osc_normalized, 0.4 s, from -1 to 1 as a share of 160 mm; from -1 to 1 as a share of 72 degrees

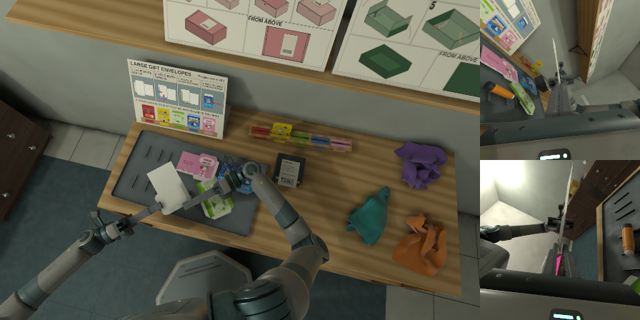R 405 -96 189, -21 97 -11, 34 -3 -94, 13. L 428 0 195, 22 -97 11, -34 3 94, 0. Base. Camera 179 -219 1131, 34 -10 -93, -26 -96 1

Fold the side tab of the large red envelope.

[0.016, 0.004, 0.001, 0.000, 0.000, 0.000, 0.80, 0.000, 0.000, 0.000, 0.000, 0.000, 0.000, 1.00, 0.000, 0.000, 0.000]
